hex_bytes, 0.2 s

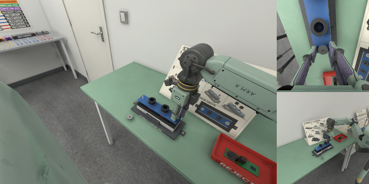R 162 380 306, 0 100 0, 77 0 64, 32. Base. Camera 476, 0 64 76, 100 0 0

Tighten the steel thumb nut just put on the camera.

8048007FB8007FD23DBC5800800800
